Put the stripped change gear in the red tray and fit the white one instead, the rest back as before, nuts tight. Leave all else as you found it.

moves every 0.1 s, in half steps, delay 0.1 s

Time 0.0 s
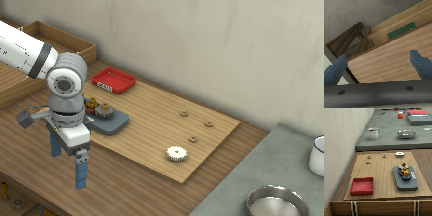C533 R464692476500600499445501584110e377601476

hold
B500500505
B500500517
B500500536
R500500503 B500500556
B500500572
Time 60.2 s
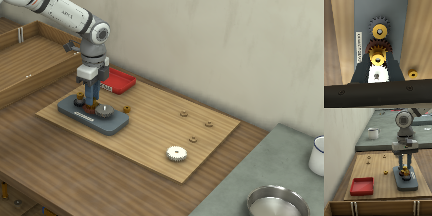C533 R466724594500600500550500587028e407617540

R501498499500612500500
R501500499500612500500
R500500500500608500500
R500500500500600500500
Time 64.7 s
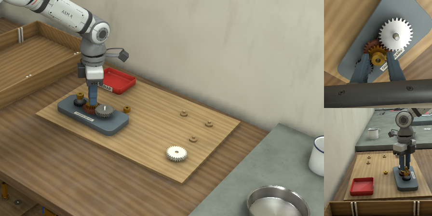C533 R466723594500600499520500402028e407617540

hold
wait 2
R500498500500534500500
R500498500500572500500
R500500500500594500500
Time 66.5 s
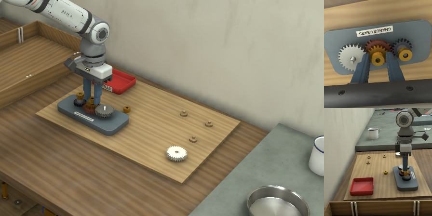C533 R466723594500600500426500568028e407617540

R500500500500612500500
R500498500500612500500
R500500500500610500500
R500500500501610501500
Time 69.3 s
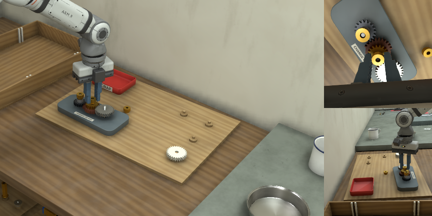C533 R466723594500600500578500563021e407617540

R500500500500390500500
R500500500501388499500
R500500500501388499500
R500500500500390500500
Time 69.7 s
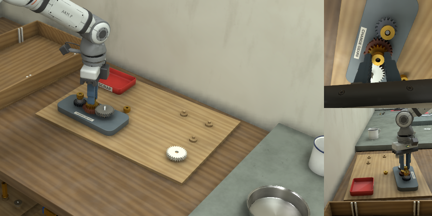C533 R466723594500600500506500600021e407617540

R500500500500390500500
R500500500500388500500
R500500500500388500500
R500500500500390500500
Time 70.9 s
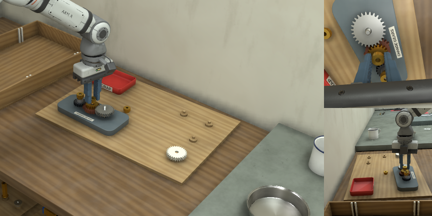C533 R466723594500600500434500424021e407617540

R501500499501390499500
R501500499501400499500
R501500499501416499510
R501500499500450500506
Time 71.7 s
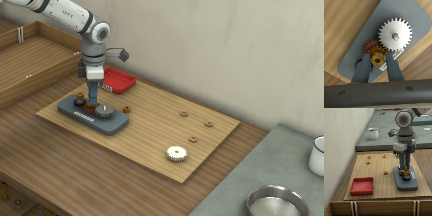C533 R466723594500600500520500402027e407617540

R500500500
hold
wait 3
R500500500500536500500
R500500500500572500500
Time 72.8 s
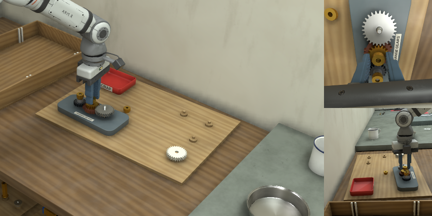C533 R466723594500600500448500415027e407617540

R499498499500610500500
R500500500500612500500
R500500500500612500500
R500500500499610501500
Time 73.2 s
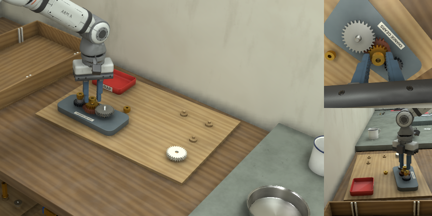C533 R466723594500600500402500481027e407617540

R500500500499610501500
R500500500500610500500
R500498500500610500500
R500498500500612500500
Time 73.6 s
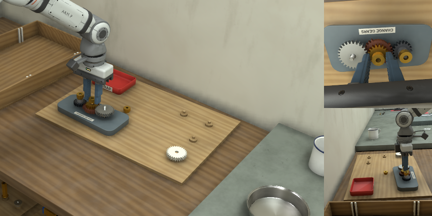C533 R466723594500600500420500559027e407617540

R500500500500612500500
R500500500500610500500
R500500500500610500500
R500500500500610500500
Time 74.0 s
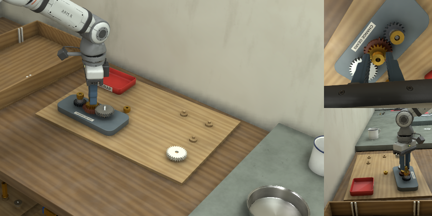C533 R466723594500600500490500599027e407617540

R500500500500610500500
R499498499501612501500
R499500499501612501500
R500500500500610500500
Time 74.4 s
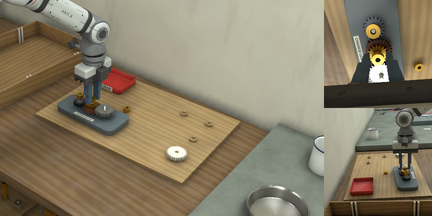C533 R466723594500600500567500574027e407617540

R500500500499610501500
R500500500499608501500
R500500500500600500500
R500498500500584500500
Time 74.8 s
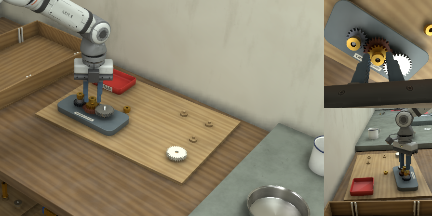C533 R466723594500600500600500494027e407617540

R500498500500550500500
hold
hold
R499500499500500500484
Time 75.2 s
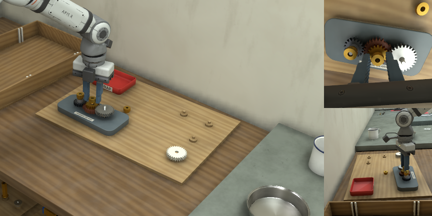C533 R466723594500600500596500472027e407617540

hold
hold
hold
hold
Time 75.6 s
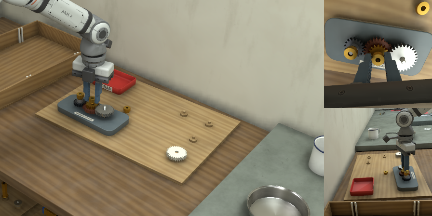C533 R466723594500600500596500472021e407617540

hold
R500500500500494500500
R500500500500464500500
R500500500500432500500
R500500500500408500500
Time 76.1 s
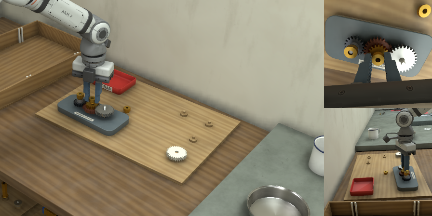C533 R466723594500600500599500483021e407617540

R500500500501396499500
R500500500501390499500
R500500500500390500500
R500500500500390500500
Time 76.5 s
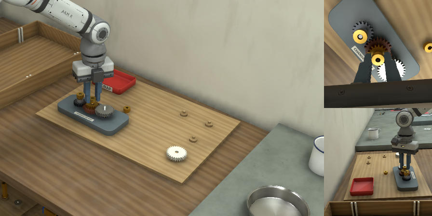C533 R466723594500600500584500554021e407617540

R500500500501388499500
R500500500501388499500
R500500500500390500500
R500500500500390500500
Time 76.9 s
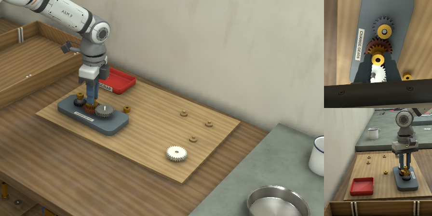C533 R466723594500600500516500599021e407617540

R500500500501388499500
R500500500500388500500
R500500500500390500500
R500500500500390500500
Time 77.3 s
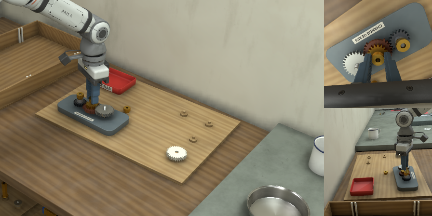C533 R466723594500600500438500579021e407617540

R500500500500390500500
R500500500501390501500
R501500499501388501500
R501500499501388499500
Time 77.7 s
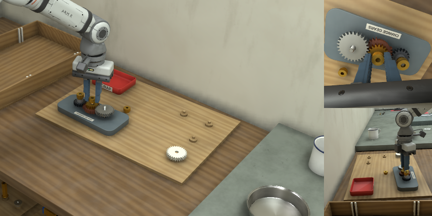C533 R466723594500600500400500508021e407617540

R501500499501390499500
R501500499500390500500
R501500499500388500500
R501500499501388499500
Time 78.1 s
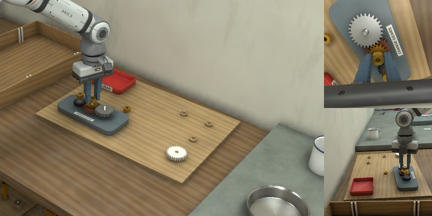C533 R466723594500600500427500432021e407617540

R501500499501392499500
R500500500500402500500
R500498500500416500500
R500496500500450500500
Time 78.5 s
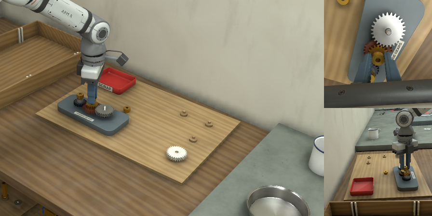C533 R466723594500600500498500400021e407617540

R500492500501482499500
hold
R500498500500500500500
hold
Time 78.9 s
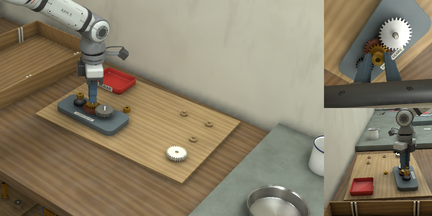C533 R466722594500600500521500402021e406616539

hold
R500494500500504500500
R500490500500512500500
R500486500500532500500
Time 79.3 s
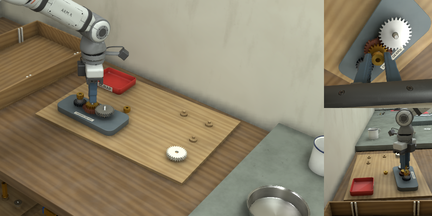C533 R466721594500600500519500402021e406616539

R501488501500552500500
R501492510500572500500
R501498521500586500500
R504500538499594501500
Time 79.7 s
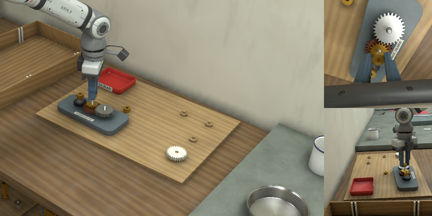C533 R466719595500600500483500402021e406616539

R506500552499596501500
R507504565500596500500
R506512569500596500500
R506528567500594500500
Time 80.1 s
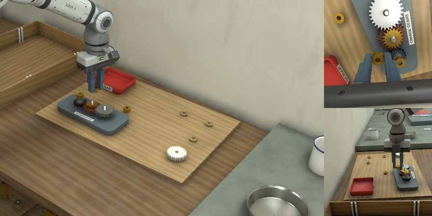C533 R467720608500600500417500444021e409623548

R505544557500592500500
R504552541500580500500
R502550526501564499500
R501534513501540499500
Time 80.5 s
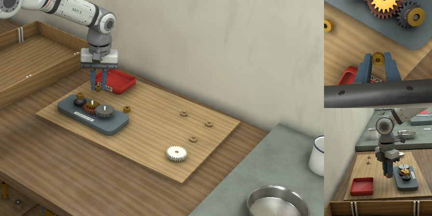C533 R468728618500600499400500498021e412630555

R499518504500520500500
R499506499500508500500
hold
R500498500
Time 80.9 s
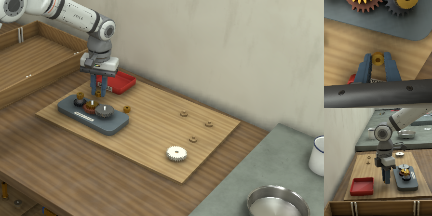C533 R468733620500600500402500518021e414632557

hold
R500500500
R500502500
R500504500
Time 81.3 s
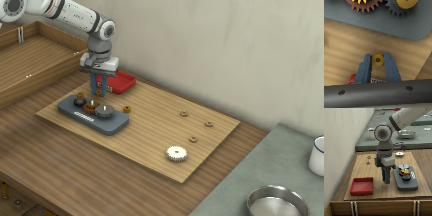C533 R468733620500600500402500518021e414632557

R500510500
R500514500
R500512500
R500506500500500500512
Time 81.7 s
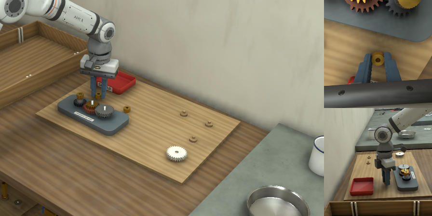C533 R468735620500600500402500518021e414633558

hold
R500500500
hold
hold
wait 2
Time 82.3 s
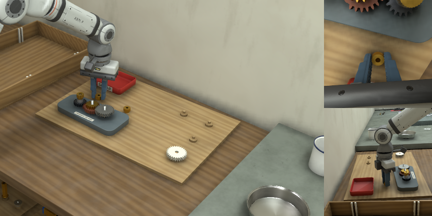C533 R468736620500600500402500518021e414634558

hold
hold
hold
R499494499500508500500
R499484499500522500500
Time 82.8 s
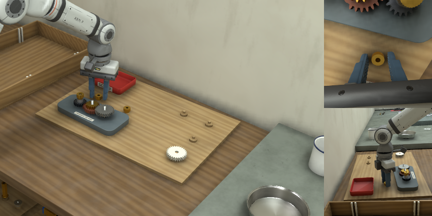C533 R468736620500600500402500518033e414634558

R500464497500548500500
R501446496500572500536
R505438482500590500500
R509442463500600500500
